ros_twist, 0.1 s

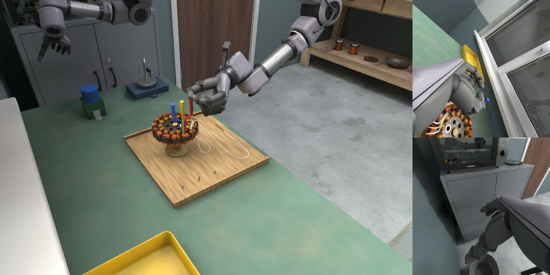R 499 -438 142, 44 -37 -82, -64 -77 0, 96, tips 15 -12 123, 26 105 124, 5 106 125, -16 106 122, -40 102 103. L 291 317 211, 99 -14 -2, -13 -97 18, 0, tips 12 -36 109, 22 -55 109, 5 -44 74, -11 -40 66, -27 -38 60. Base. Camera 614 875 556, -45 -67 -58, -83 56 0

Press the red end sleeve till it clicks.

right_twist: {linear: {x: 0.000, y: 0.000, z: 0.000}, angular: {x: 0.00, y: 0.00, z: 0.00}}
right_gripper: {position: 0.096}
right_thumb: {thumb_x: 0.000, thumb_y: 0.000, thumb_z: 0.000}
right_index: {index_x: 0.000, index_y: 0.000, index_z: 0.000}
right_middle: {middle_x: 0.000, middle_y: 0.000, middle_z: 0.000}
right_ring: {ring_x: 0.000, ring_y: 0.000, ring_z: 0.000}
right_little: {little_x: 0.000, little_y: 0.000, little_z: 0.000}
left_twist: {linear: {x: -0.005, y: -0.001, z: 0.033}, angular: {x: 0.00, y: 0.00, z: 0.00}}
left_gripper: {position: 0.000}
left_thumb: {thumb_x: 0.012, thumb_y: -0.002, thumb_z: -0.007}
left_index: {index_x: 0.000, index_y: 0.000, index_z: 0.000}
left_middle: {middle_x: 0.000, middle_y: 0.000, middle_z: 0.000}
left_ring: {ring_x: 0.000, ring_y: 0.000, ring_z: 0.000}
left_little: {little_x: 0.000, little_y: 0.000, little_z: 0.000}
cmd_vel: {linear: {x: 0.000, y: 0.000}, angular: {z: 0.00}}
